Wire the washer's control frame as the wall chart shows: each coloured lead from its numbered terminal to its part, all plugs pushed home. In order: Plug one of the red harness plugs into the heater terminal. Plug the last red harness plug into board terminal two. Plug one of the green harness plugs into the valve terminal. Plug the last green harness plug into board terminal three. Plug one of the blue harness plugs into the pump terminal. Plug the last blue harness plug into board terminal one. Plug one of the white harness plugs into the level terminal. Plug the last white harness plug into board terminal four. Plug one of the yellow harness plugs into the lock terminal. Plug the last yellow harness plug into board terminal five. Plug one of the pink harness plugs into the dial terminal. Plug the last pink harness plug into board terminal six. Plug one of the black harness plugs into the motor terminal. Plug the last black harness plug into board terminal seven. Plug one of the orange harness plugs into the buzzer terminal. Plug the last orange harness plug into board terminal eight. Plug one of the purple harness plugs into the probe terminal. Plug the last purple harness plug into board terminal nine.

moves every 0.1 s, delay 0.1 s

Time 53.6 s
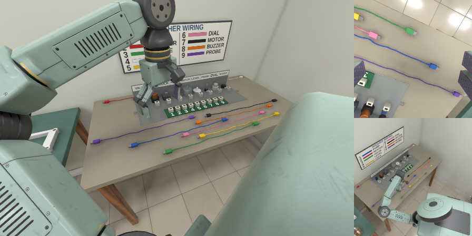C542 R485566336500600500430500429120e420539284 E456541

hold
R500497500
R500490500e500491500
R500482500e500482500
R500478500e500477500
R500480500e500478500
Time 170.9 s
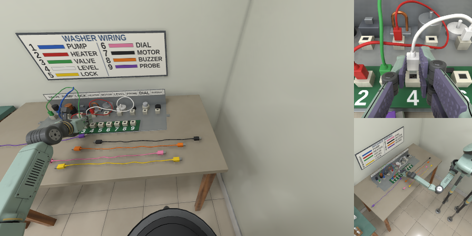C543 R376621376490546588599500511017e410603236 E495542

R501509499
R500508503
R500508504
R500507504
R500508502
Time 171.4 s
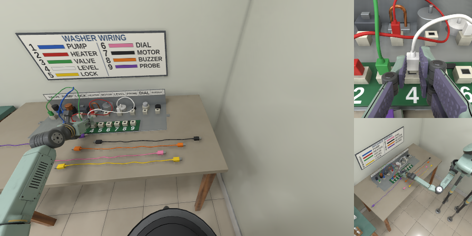C543 R376625376491545589599500510017e411606236 E495542

R501509500
R501511499
R501513500498500499500
R500513500
R500515500496500499500
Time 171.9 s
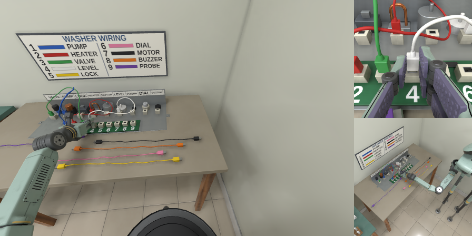C543 R376627376490543590599500510017e411609236 E495542

R500517500
R501519500495500499500
R501518501
hold
hold
R500508501497500499500
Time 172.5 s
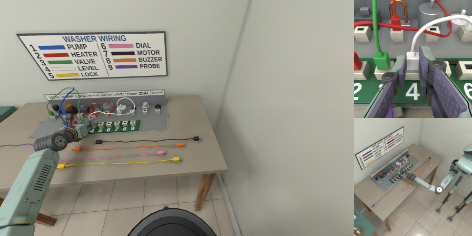C543 R376628376490544589599500511017e411609237 E495542

R500503501499500499512
R500501501
hold
hold
R501499499
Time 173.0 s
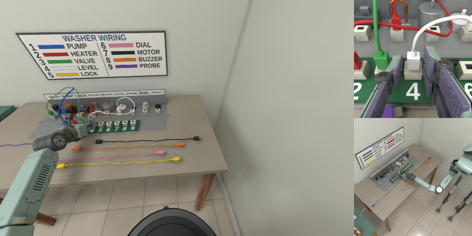C543 R376628376491544589599500511029e412609236 E495542

R501492488499500500500
R502482477498500500500
R502466468495500500500
R503457466491501499500
R503454464485503499500
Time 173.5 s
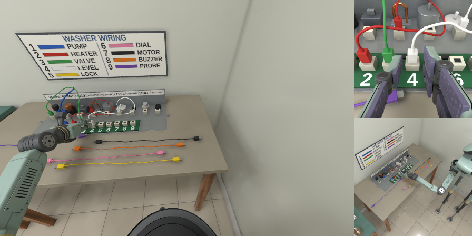C543 R377619366491549587599500511029e411604229 E495542

R504461466479507499500
R504475470476514500500
R506487474475521501500
R506497477476525503500
R506501478477526505500
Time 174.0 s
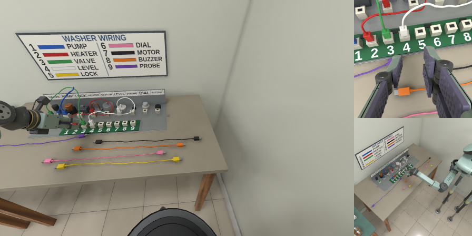C543 R380604349507578562599501488029e409580229 E495542

R506503478477527507500
R505504479479526508500
R504505479480526511500
R504506479480526513500
R504505479482526515500
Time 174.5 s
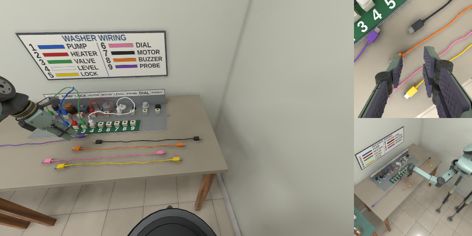C543 R383606338513597521582501443029e409567242 E495542

R503506479484526516500
R502507479485526517500
R502508480487526518500
R501511480489526520500
R498514481491525520500
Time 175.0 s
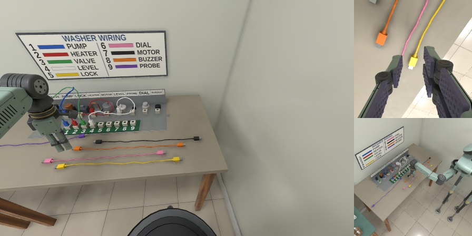C543 R385610327485599493546501411029e411559244 E495542

R494519484494522519500
R491524487496519516500
R490524492497514511500
R491521496499509507500
R495512499500504503500
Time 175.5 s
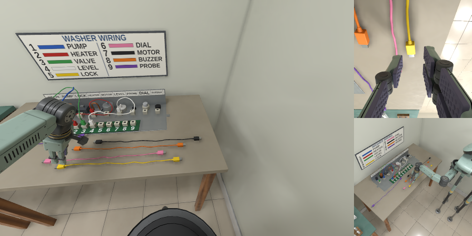C543 R381621320455589494513500401029e412557234 E495542

R498505499500501501500
hold
hold
R494505502500496500500
R488510503500492500500
R485515503500492500500
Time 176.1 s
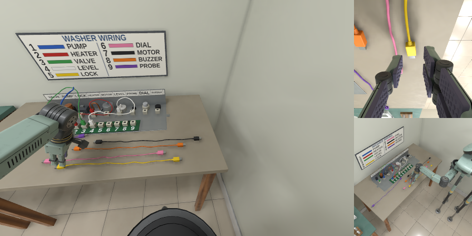C543 R379624320453588494512500401029e411558234 E495542

R486518501500493500500
R491519500500495500500
R496518500
R498514500
R499508500
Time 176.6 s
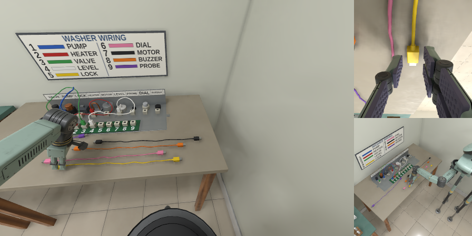C543 R373634320455588489523500403029e410563239 E495542

R500504500
hold
hold
R500500500500500500471
hold
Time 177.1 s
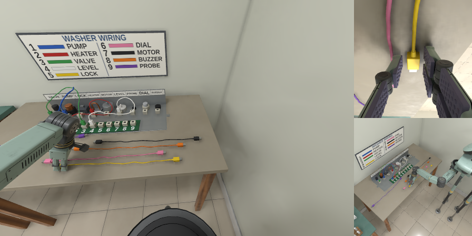C543 R373636320454588489523500403029e409565239 E495542

hold
hold
hold
hold
hold
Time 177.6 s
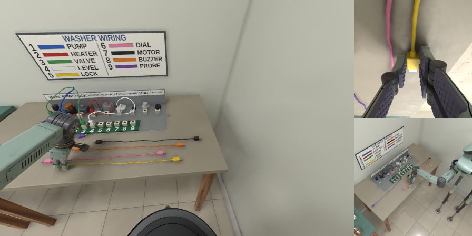C543 R373636320454588489523500403017e409565239 E495542

hold
hold
hold
R500487502501497497500
R498475504502493493500
R496469507504486486500
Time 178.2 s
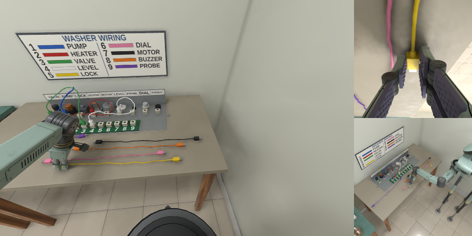C543 R373634321456589489525500403017e410564239 E495542

R494470510507481481500
R493473512510478478500
R493479513511478479500
R492482515513478480500
R490484517515478481500
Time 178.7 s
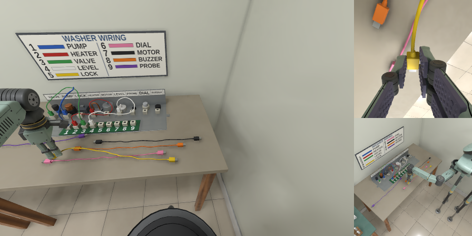C543 R370619326491599494556500417017e409564246 E495542

R488486519516477482500
R487488520518477484500
R487490521519478486500
R485491522520478487500
R484492524522478489500
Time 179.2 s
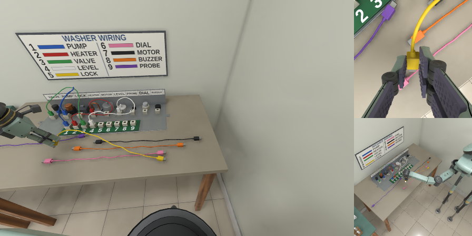C543 R363612336519594528585499447017e408571250 E495542

R483492526523477491500
R483492529524477493500
R483492534523478495500
R483493542522479497500
R485493549521482499500
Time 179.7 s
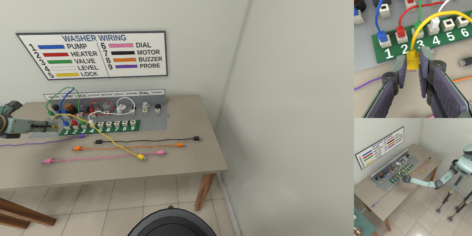C543 R355608349514573566598499481017e407584244 E495542

R488495557517486500500
R490498560511490501500
R493504562507493501500
R495511560505495502500
R497521551503497502500
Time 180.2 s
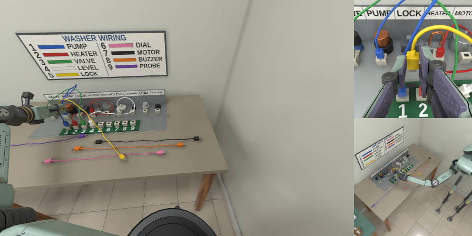C543 R347606380495550586600498507017e408590260 E495542

R498530539502498502500
R498530524501498501500
R500525513500499501500
R500514505
hold
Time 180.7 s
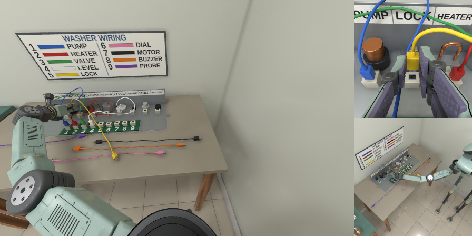C543 R345619397491547588599498511017e414594280 E495542

hold
R501500500
hold
hold
R500504498
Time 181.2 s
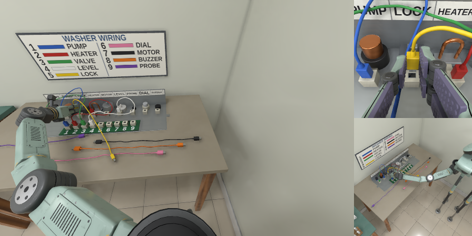C543 R345621398491547588599499511017e415595280 E495542

R500507496499500501500
R499509498
R500508502
R500508505
R500508505
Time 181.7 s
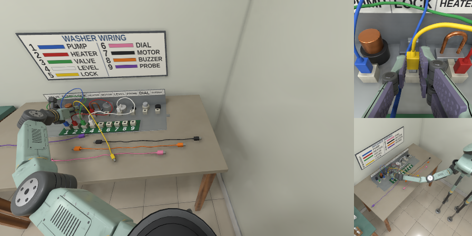C543 R345624397490548587599500511017e415596280 E495542

R500508502
R500508499
R500510499
R500511499499501500500
R500513499498501500500
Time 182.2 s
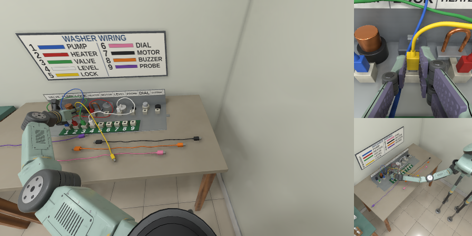C543 R345627398490547588599500511017e415598281 E495542

R500515500497500500500
R500516500496500499500
R500515500
R501516500497500500500
hold
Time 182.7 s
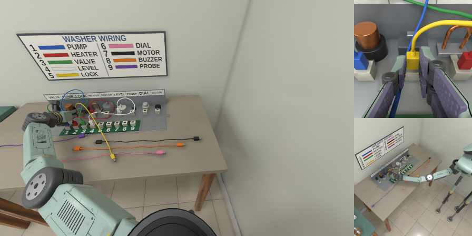C543 R344628398491548587599500510017e416598284 E495542

hold
hold
R500508501498500499500
R500503501500500499512
R500501501
R501500501500500500500
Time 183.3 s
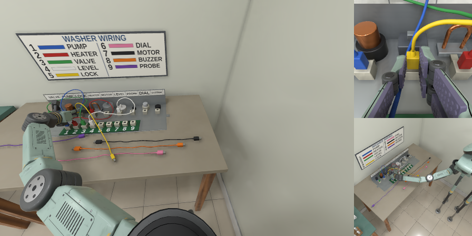C543 R345628398491548587599500511018e416598282 E495542

hold
R500498499
R500489490
R501477480
R501460474
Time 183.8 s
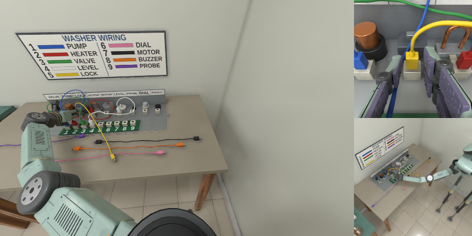C543 R345626396491548587599500510029e415598278 E495542

R502447472
R503450462499500500500
R504462451497500499500
R505475441495501499500
R507485437492501499500
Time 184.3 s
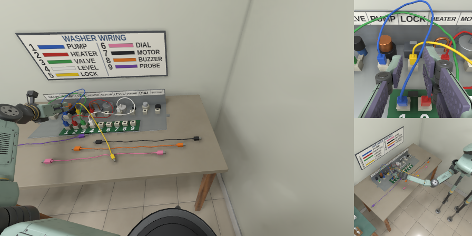C543 R347604378490549586599500512029e408590255 E495542

R512494440484499498500
R519498445477496497500
R530504458473493496500
R538509467470491495500
R544511475469489493500
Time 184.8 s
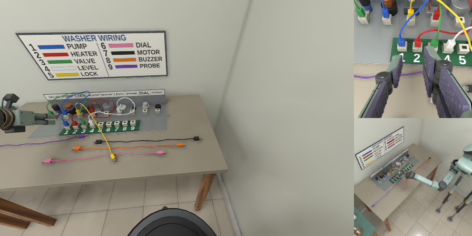C543 R356601349488573567598500517029e409575232 E495542

R545512480470488492500
R548511486470488491500
R551511492470487489500
R551510498471487488500
R552510503472488487500
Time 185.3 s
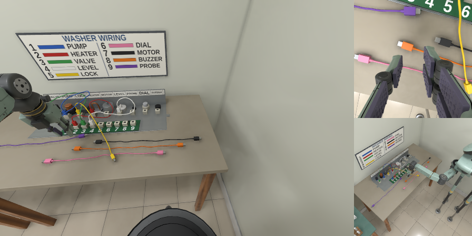C543 R381607340493598517592500538029e412554243 E495542

R552511506473488487500
R552514507475488486500
R547521503478490486500
R538527498482492488500
R526526495488494492500
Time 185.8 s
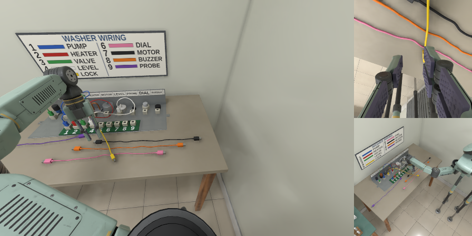C543 R408614342519594473582500558029e415556270 E495542

R516522494493496495500
R508513495
hold
hold
hold
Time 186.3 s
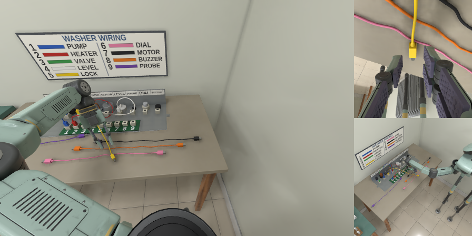C543 R416624340529588463578500563029e414562274 E495542

R502504496499500495496e499503501
R505509491497500490500e499504501
R506514489496499489500e498508501
R506516490496499490500e499507501
R505518493497499494500e500504502
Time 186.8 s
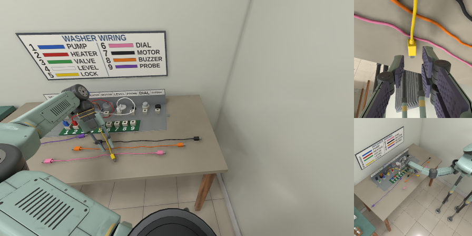C543 R418627337539583461577494563025e414564274 E495542

R503518496e500503501
R502514498e499504500
R500509499e499504500
R499504500e500501500
R500502500
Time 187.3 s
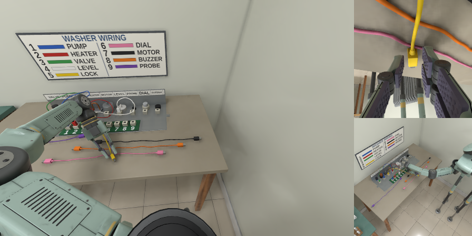C543 R419635335544580459576491564025e413566275 E495542

hold
R500500500500500500475
hold
hold
hold
